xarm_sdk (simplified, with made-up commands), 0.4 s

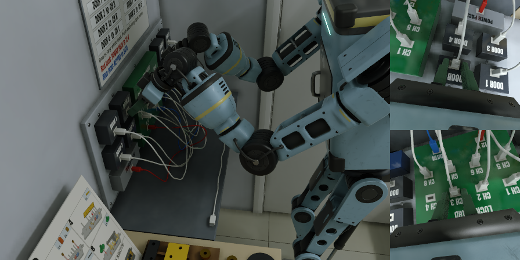R 608 -86 1060, 72 1 -69, -1 100 1, 27. L 612 143 1083, 71 0 -71, 1 100 0, 27. Base. Camera 264 961 1630, 17 -79 -59, -98 -17 -5
right.set_servo_cartesian([608.1, -85.8, 1060.5, 179.5, 46.4, 180.0])
right.set_gripper_position(207)
left.set_servo_cartesian([611.6, 143.0, 1082.8, 179.7, 45.1, 179.2])
left.set_gripper_position(207)
base.move(0.0, 0.0, 0.0)

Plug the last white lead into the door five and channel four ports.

right.set_servo_cartesian([573.2, -97.6, 1069.1, 179.5, 46.4, 176.9])
left.set_servo_cartesian([579.3, 148.2, 1091.6, 179.7, 45.1, 181.7])
